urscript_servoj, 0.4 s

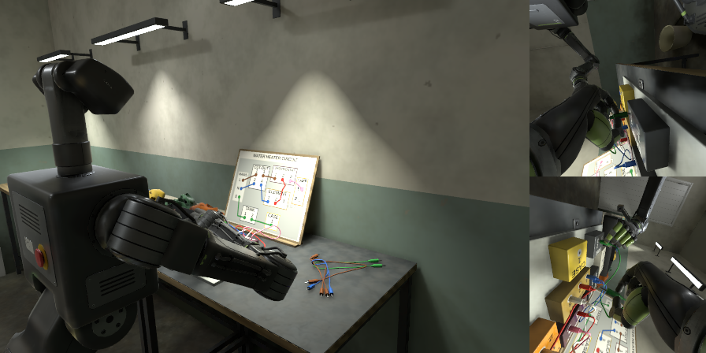R joints 56 10 -77 98 20 -33 -30, 485 197 140, 83 35 -43, -34 94 10, 3, tips 17 31 106, 19 54 108, 7 45 63, -10 43 56, -22 41 51. L joints 2 61 -6 87 132 -73 -152, 436 335 71, 70 -48 -52, 49 86 -13, 0, tips 16 -37 106, 19 -58 107, 6 -45 63, -11 -43 56, -22 -42 51. Torso joints 401. Base. Camera -227 -735 564, 72 67 -21, 68 -74 -4
servoj([0.9786, 0.1705, -1.3392, 1.7180, 0.3454, -0.5835, -0.5273]) # right
rq_move(247) # right
set_thumb([0.017, 0.031, 0.106]) # right
set_index([0.019, 0.054, 0.108]) # right
set_middle([0.007, 0.045, 0.063]) # right
set_ring([-0.010, 0.043, 0.056]) # right
set_little([-0.022, 0.041, 0.051]) # right
servoj([0.0397, 1.0725, -0.1051, 1.5143, 2.3028, -1.2745, -2.6611]) # left
rq_move(255) # left
set_thumb([0.016, -0.037, 0.106]) # left
set_index([0.019, -0.058, 0.107]) # left
set_middle([0.006, -0.045, 0.063]) # left
set_ring([-0.011, -0.043, 0.056]) # left
set_little([-0.022, -0.042, 0.051]) # left
set_torso([0.401])
set_base([0.000, 0.000, 0.0000])

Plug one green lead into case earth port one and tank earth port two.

rq_move(255) # right
set_thumb([0.016, 0.033, 0.105]) # right
set_index([0.020, 0.048, 0.105]) # right
set_little([-0.022, 0.042, 0.051]) # right
servoj([0.0398, 1.0698, -0.1047, 1.5002, 2.3027, -1.2859, -2.6703]) # left
set_thumb([0.022, -0.062, 0.088]) # left
set_index([0.024, -0.035, 0.089]) # left
set_ring([-0.011, -0.043, 0.057]) # left
set_little([-0.021, -0.042, 0.052]) # left
set_base([0.000, 0.000, 0.0001])
